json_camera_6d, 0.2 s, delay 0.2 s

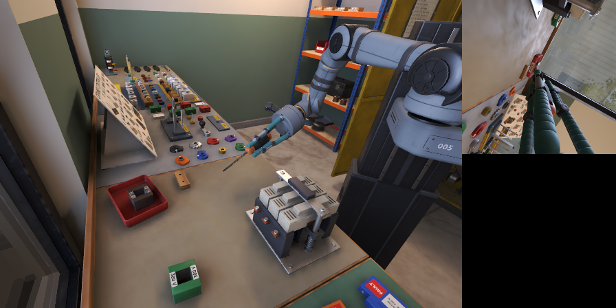R 69 -19 743, -77 57 -29, 45 16 -88, 29. Base. Camera 1345, 4 -84 -54
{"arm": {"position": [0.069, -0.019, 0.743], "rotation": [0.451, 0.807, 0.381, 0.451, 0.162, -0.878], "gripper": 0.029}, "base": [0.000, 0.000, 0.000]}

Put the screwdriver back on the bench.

{"arm": {"position": [0.055, -0.001, 0.801], "rotation": [0.308, 0.933, 0.185, 0.491, 0.011, -0.871], "gripper": 0.019}, "base": [0.000, 0.000, 0.000]}
